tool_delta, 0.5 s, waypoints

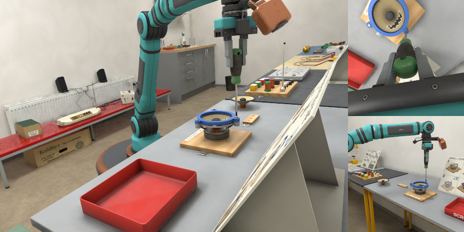R 172 86 751, 0 100 0, 94 0 33, 31. Camera 346, -2 30 95, 100 8 0

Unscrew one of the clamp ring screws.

R500501503500501403490
